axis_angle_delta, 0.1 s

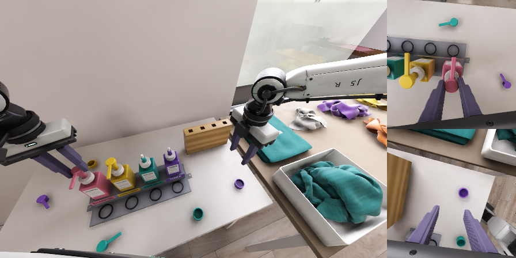R 430 -130 197, 0 0 -100, -86 -50 0, 54. L 308 384 218, 0 0 -100, -61 79 0, 28. Base. Camera 151 8 587, 71 7 -71, 10 -100 0

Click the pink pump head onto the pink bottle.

right position: 0.0 0.0 0.0
left position: 0.0 0.0 -0.4; gripper: 1.8
base: 0.0 0.0 0.0
